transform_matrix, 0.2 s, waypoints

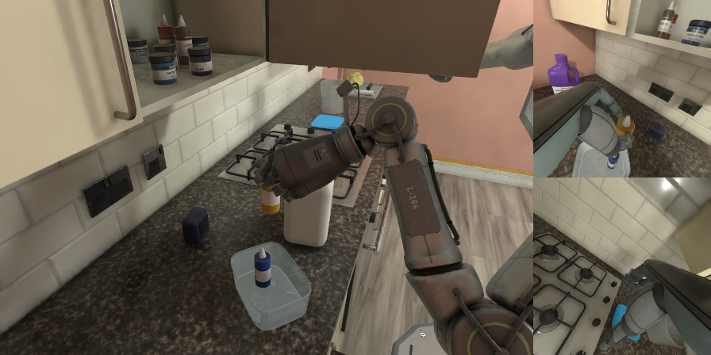R 688 -495 336, 0 0 -100, 100 0 0, 114, tips 18 -13 147, 25 124 148, 5 125 149, -15 125 145, -33 123 122. L 634 381 292, 60 -36 -72, -55 -84 -4, 18, tips 18 -31 148, 18 -78 149, 8 -54 74, -12 -51 66, -26 -50 60. Camera 405 899 624, 36 -78 -50, -91 -41 -1
right matrix: -0.001 1.000 -0.003 0.688 1.000 0.001 0.002 -0.495 0.002 -0.003 -1.000 0.336; gripper: 0.114; thumb: 0.018 -0.013 0.147; index: 0.025 0.124 0.148; middle: 0.005 0.125 0.149; ring: -0.015 0.125 0.145; little: -0.033 0.123 0.122
left matrix: 0.586 -0.546 0.599 0.634 -0.413 -0.837 -0.358 0.381 0.697 -0.037 -0.716 0.292; gripper: 0.018; thumb: 0.018 -0.031 0.148; index: 0.018 -0.078 0.149; middle: 0.008 -0.054 0.074; ring: -0.012 -0.051 0.066; little: -0.026 -0.050 0.060

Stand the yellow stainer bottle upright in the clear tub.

right matrix: -0.001 1.000 -0.001 0.688 1.000 0.001 0.000 -0.496 0.000 -0.001 -1.000 0.336
left matrix: 0.633 -0.440 0.637 0.600 -0.339 -0.897 -0.283 0.434 0.696 -0.037 -0.717 0.193; gripper: 0.003; thumb: 0.019 -0.043 0.145; index: 0.020 -0.067 0.145; middle: 0.008 -0.053 0.075
